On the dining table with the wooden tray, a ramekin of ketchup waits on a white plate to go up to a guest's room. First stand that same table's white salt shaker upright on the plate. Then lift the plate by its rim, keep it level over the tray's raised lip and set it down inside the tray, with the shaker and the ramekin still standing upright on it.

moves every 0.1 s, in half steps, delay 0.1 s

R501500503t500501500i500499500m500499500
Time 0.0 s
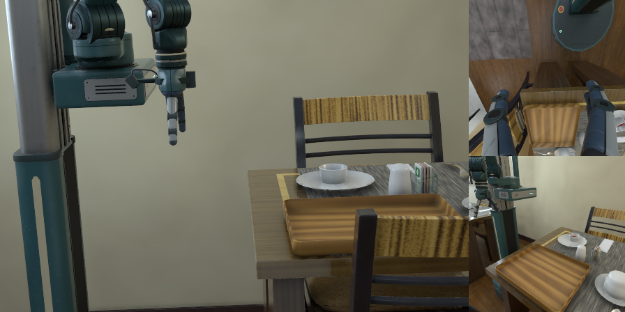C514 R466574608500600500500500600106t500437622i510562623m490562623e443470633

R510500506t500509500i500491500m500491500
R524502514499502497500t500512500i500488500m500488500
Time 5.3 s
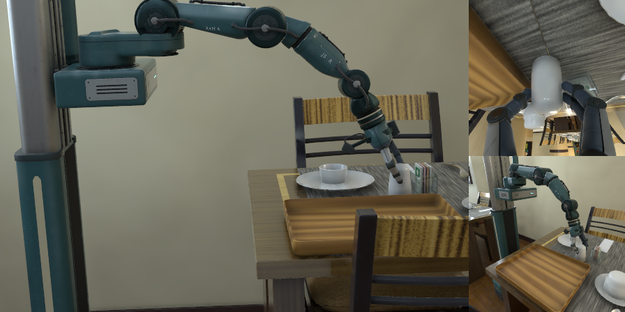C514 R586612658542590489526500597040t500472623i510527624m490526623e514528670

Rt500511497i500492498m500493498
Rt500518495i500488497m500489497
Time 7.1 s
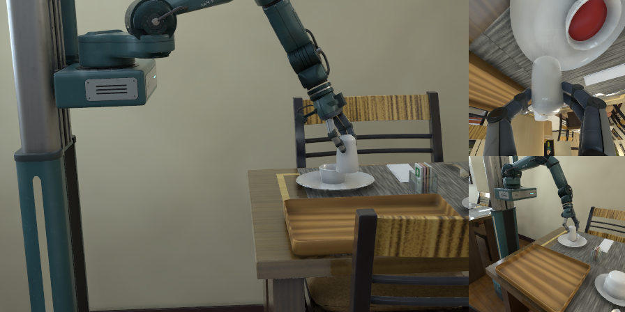C514 R558600684539590479547500588037t500474622i510526623m490525623e504502684

R481502516
hold
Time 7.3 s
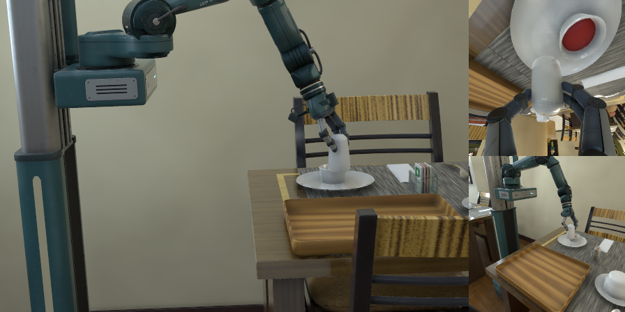C514 R555600687538590478550500587037t500474622i510526623m490525623e502502687

R496498500
hold
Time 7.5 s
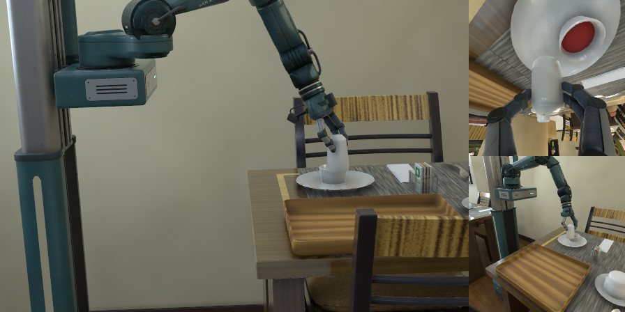C514 R555600687538590478550500587037t500474622i510526623m490525623e502502687

hold
R498506499
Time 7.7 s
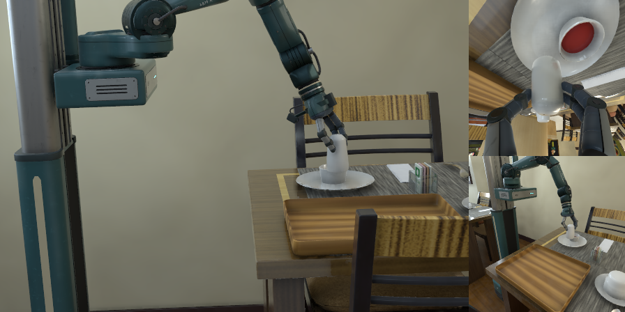C514 R555600687538590478550500587037t500474622i510526623m490525623e502502687

R498516499
R498528499
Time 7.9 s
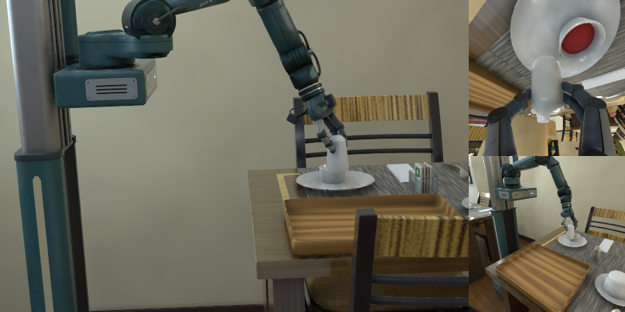C514 R555601687538590478550500587037t500474622i510526623m490525623e502502688

R497538501
R497536501
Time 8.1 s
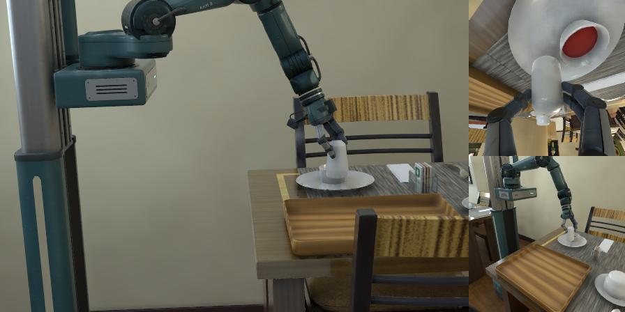C514 R555605687538590478550500587037t500474622i510526623m490525623e503505688

R496530499
R496520499
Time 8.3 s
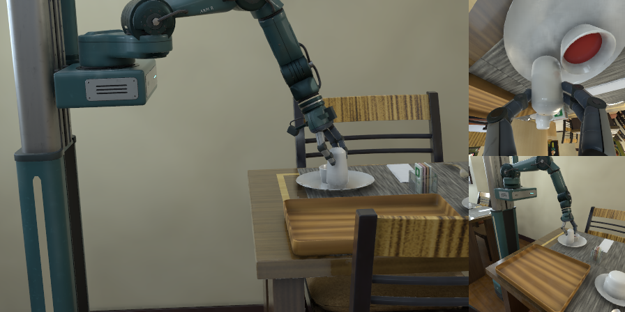C514 R555609688538590478550500587037t500474622i510526623m490525623e503509688

R498510499
hold
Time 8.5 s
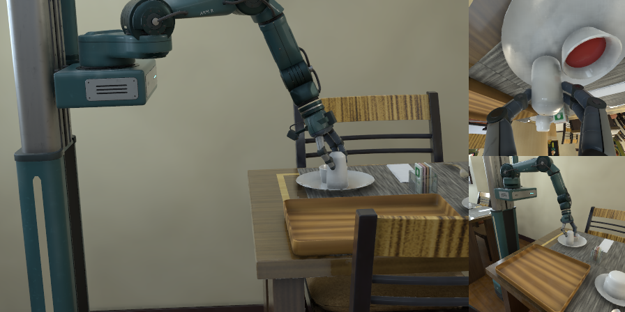C514 R554611688538590478550500587037t500474622i510526623m490525623e504511688

hold
R498500499t500514496i500489497m500489497
Rt500506499i500495499m500495499
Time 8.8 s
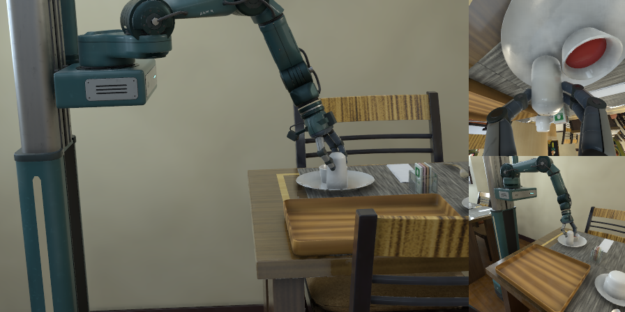C514 R554611688538590478550500587037t500474622i510526623m490525623e504512688

Rt500499500i500501500m500501500
Rt500498500i500502500m500502500
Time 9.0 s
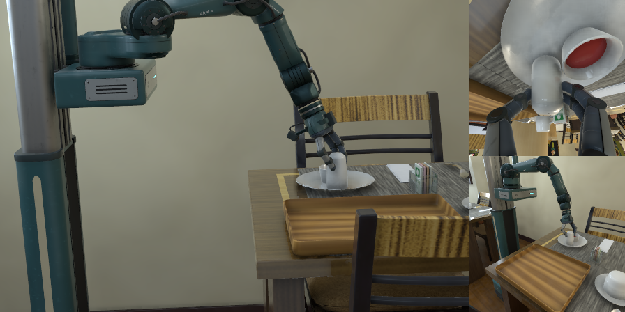C514 R554611688538590478550500587039t500473622i510526623m490525623e504512688

Rt500497500i500503500m500503500
Rt500497500i500504500m500504500
Rt500496500i500504500m500505500
hold
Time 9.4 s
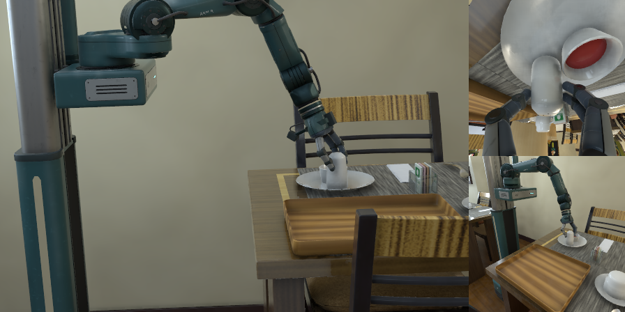C514 R554612688538590478550500587044t500470622i510529623m490528623e504512688

hold
hold
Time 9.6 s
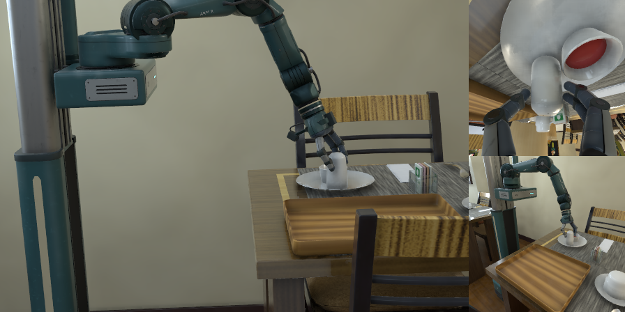C514 R554612688538590478550500587049t500468622i510531623m490531623e504512688

hold
R496488500
R490476504
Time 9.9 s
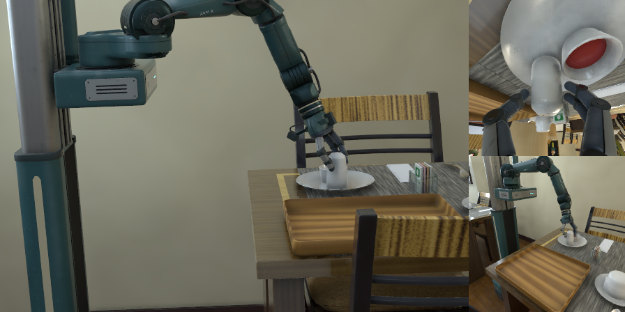C514 R554612688538590478550500587050t500467622i510532623m490531623e504512688

R479458509497500501500
R468444515495498502500
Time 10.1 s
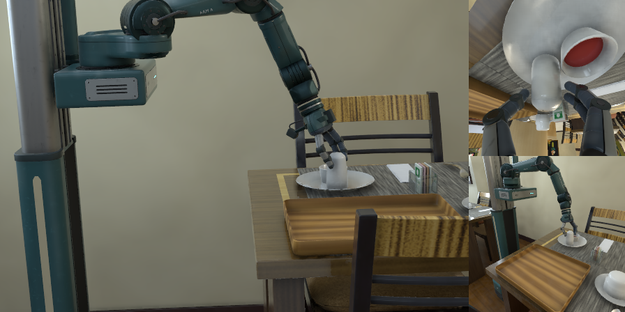C514 R554609688538590478550500587050t500467622i510532623m490531623e503510688

R460450525485490505500
R451466530470480510500
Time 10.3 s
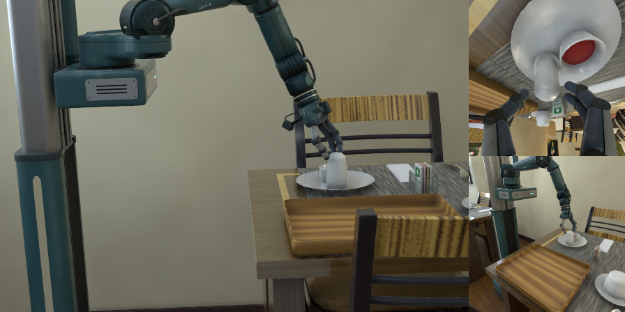C514 R551603690538590477549502587050t500467622i510532623m490532623e500504690

R450492534458464513500
R452512534452450517500
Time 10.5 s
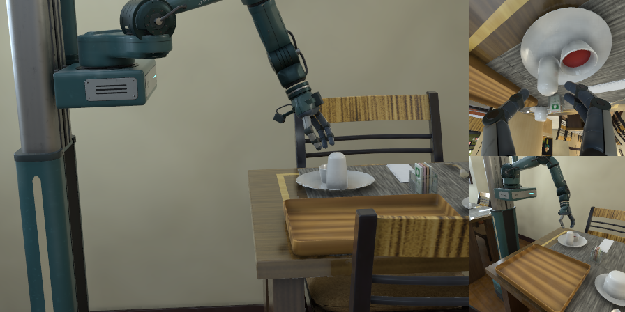C514 R546600693537588471543512590050t500467622i510532623m490532623e498500694

R456526530453438520500
R461528523458432518500
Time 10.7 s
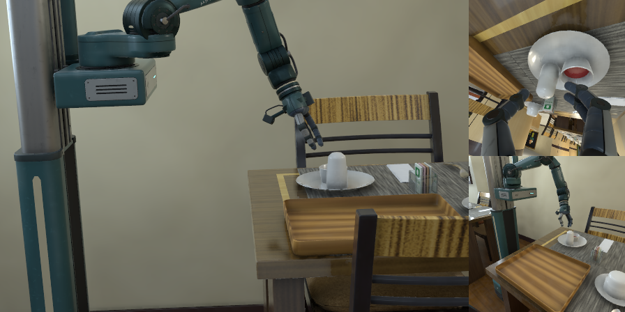C514 R541601696538585462525530592050t500467622i510532623m490532623e497502702

R465530516462430515500
R468530515464428514500
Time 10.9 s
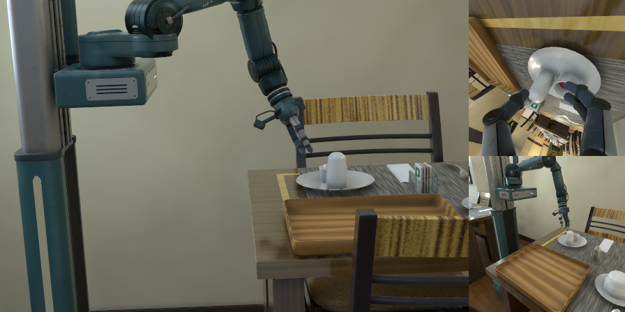C514 R537604699542581459499545589050t500467622i510532623m490532623e496505707

R473532515467426513500
R473532513468424511500
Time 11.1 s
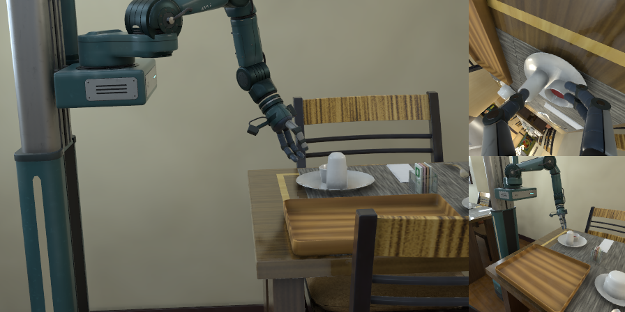C514 R534607701549578461474556579050t500467622i510532623m490532623e493508711

R477530510468428509500
R477530508471432508500
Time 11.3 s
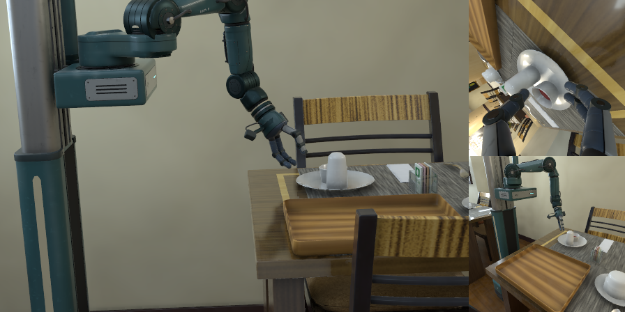C514 R531611703556575466452563560050t500467622i510532623m490532623e491511713

R483524506479446504500
R488514504486464503500
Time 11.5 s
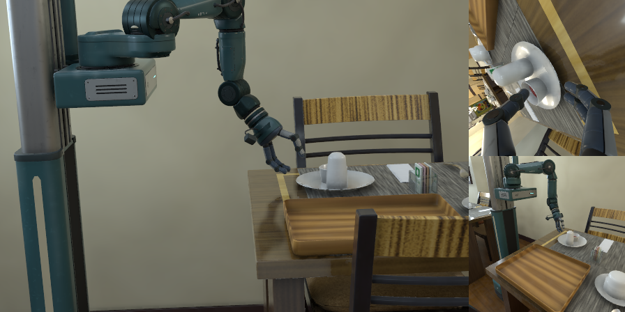C514 R529614704562574473437567539050t500467622i510532623m490532623e489515714

R493506501493480501500
hold
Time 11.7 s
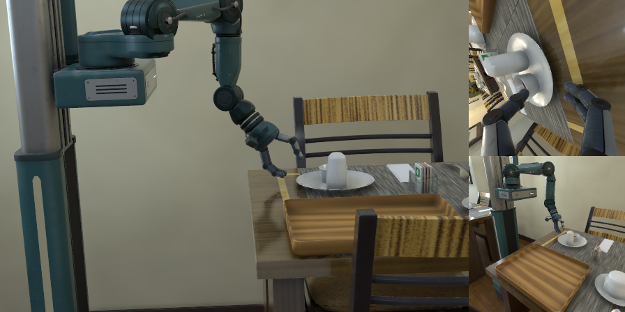C514 R528616705564573477431568525050t500467622i510532623m490532623e488517714

hold
hold
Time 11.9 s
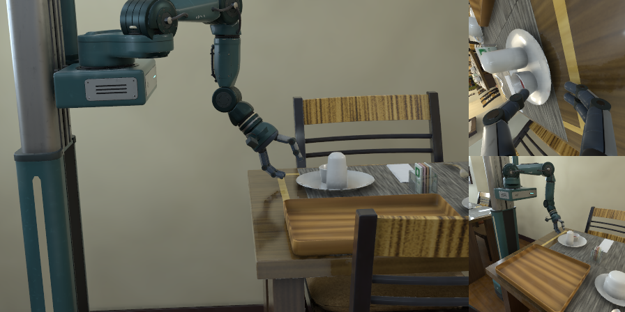C514 R528616705565573479430568522050t500467622i510532623m490532623e488517713

hold
R501502498t500507500i500493500m500493500
R501504498t500512500i500488500m500488500
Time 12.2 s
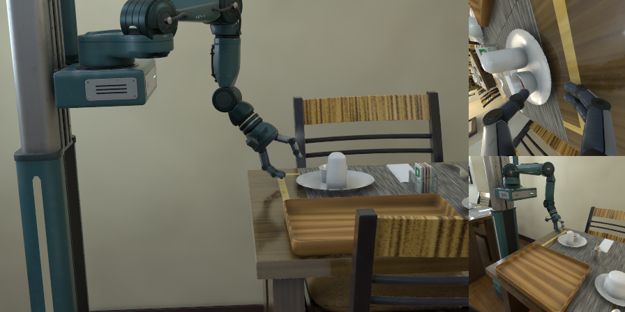C514 R528616705565573479430568522050t500467622i510532623m490532623e488517713

R503508497t500512500i500488500m500488500
R506510496t500511500i500489500m500489500
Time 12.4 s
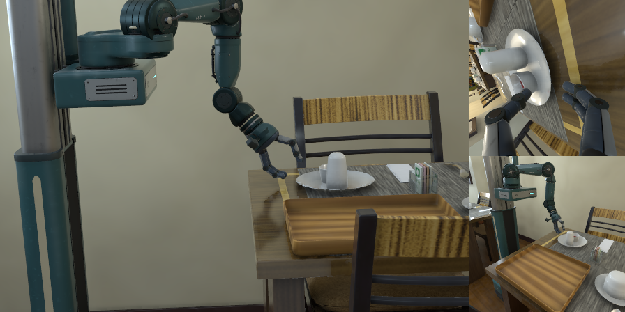C514 R528617705565573479430568522040t500472622i510527623m490527623e488518713

R506510496t500507498i500495499m500494499
R505510498t500502500i500498500m500497500
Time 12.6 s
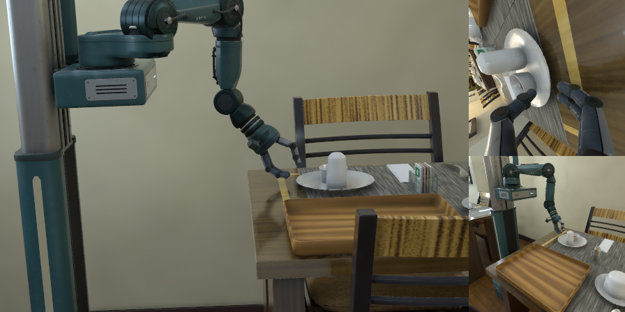C514 R529618705565573479430568522026t500479622i510520623m490520623e489519713

R505510498t500506499i500496499m500496499
R506510496t500514495i500489497m500489497
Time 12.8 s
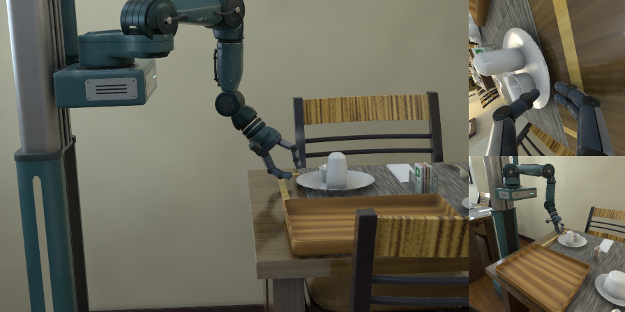C514 R530619705565573479430568522020t500483621i510518623m490517623e489520713

R509512495t500502500i500498500m500498500
R511512494t500507497i500493498m500493498
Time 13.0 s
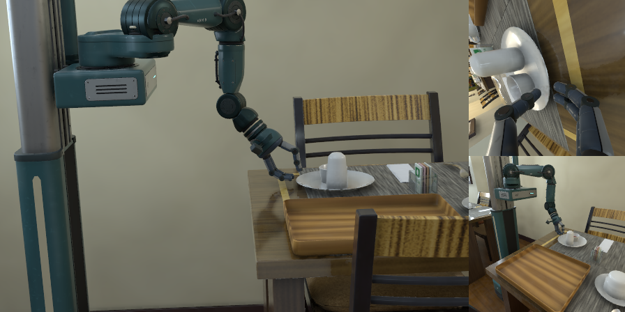C514 R530620704565573479430568522013t500487621i510514622m490514622e490522712

R513510494t500493503i500504502m500505502
R514506493
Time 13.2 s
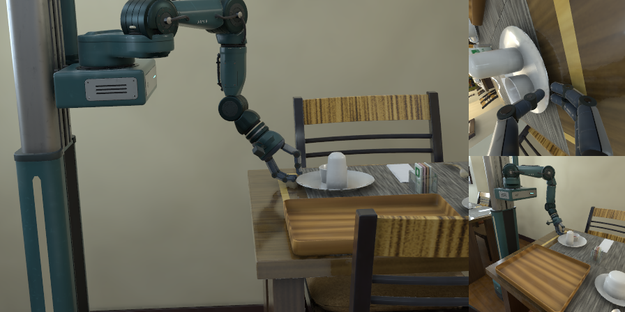C514 R532622704565573479430568522008t500489620i510512622m490511622e491523712

R516502493
R516500491
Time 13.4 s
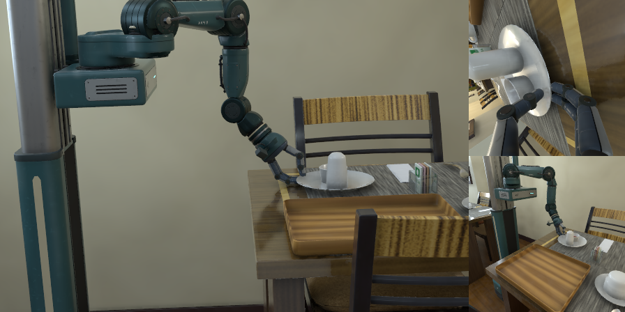C514 R534623703565573479430568522012t500487621i510513622m490513623e492524711

R514498493m500501500
R509498495
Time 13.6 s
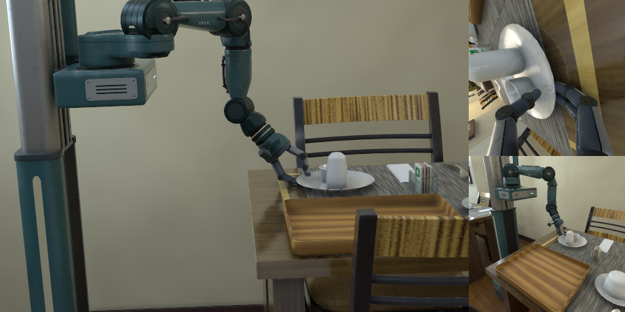C514 R536623703565573479430568522016t500485622i510515623m490515623e493524709

R505498498t500499500
hold
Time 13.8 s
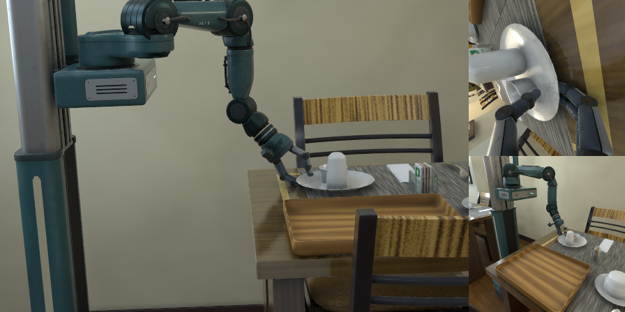C514 R537623702565573479430568522017t500484622i510516623m490516623e494524709

hold
Rm500499500
Rt500504500m500499500
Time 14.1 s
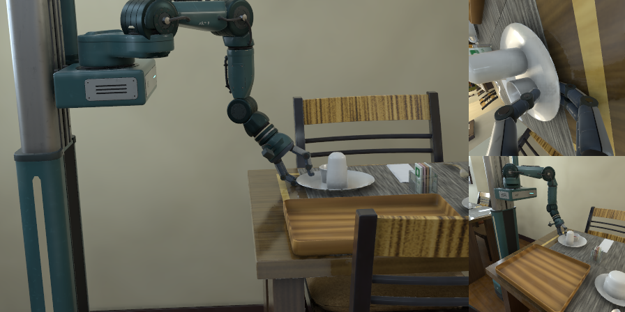C514 R537623702565573479430568522018t500483622i510516623m490516623e494524708

Rm500500501
Rt500505500m500501500
Rt500505500m500500499
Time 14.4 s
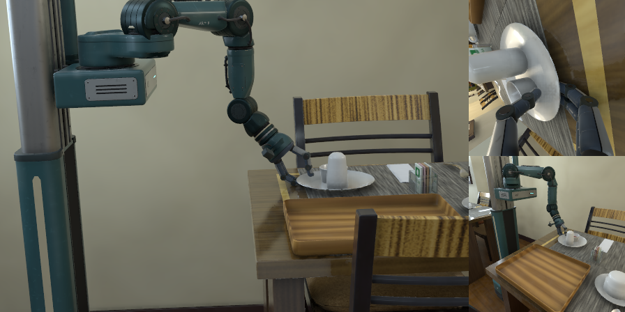C514 R537623702565573479430568522016t500486622i510516623m490516623e494524708

Rt500505500m500500499
Rt500505500
